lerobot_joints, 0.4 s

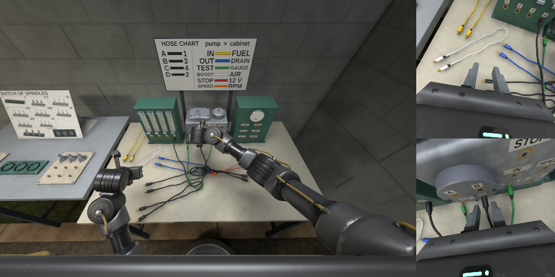R joints 50 -5 -57 62 -30 -71 84, 671 47 100, 59 1 -81, 2 -100 0, 25. L joints -1 -9 25 134 -30 -89 11, 453 342 138, 61 17 -77, 17 -98 -8, 31. Torso joints 874. Base. Head 0 48. Camera 129 0 718, 67 0 -74, 0 -100 0
{"right_j1.pos": 50.1, "right_j2.pos": -5.3, "right_j3.pos": -56.5, "right_j4.pos": 61.7, "right_j5.pos": -29.8, "right_j6.pos": -71.0, "right_j7.pos": 84.1, "right_grip.pos": 23, "left_j1.pos": -1.4, "left_j2.pos": -9.1, "left_j3.pos": 25.0, "left_j4.pos": 133.7, "left_j5.pos": -30.4, "left_j6.pos": -89.5, "left_j7.pos": 10.6, "left_grip.pos": 28, "t1.pos": 874.2, "forward.pos": 0.0, "left.pos": 0.0, "turn_left.pos": 0.0, "pan.pos": 0.1, "tilt.pos": 48.0}

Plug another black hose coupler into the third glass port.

{"right_j1.pos": 45.7, "right_j2.pos": -5.6, "right_j3.pos": -47.6, "right_j4.pos": 74.5, "right_j5.pos": -37.5, "right_j6.pos": -83.5, "right_j7.pos": 84.5, "right_grip.pos": 23, "left_j1.pos": -1.3, "left_j2.pos": -9.0, "left_j3.pos": 24.9, "left_j4.pos": 133.5, "left_j5.pos": -30.5, "left_j6.pos": -89.5, "left_j7.pos": 10.8, "left_grip.pos": 28, "t1.pos": 874.3, "forward.pos": 0.1, "left.pos": 0.0, "turn_left.pos": 0.0, "pan.pos": 0.1, "tilt.pos": 48.0}
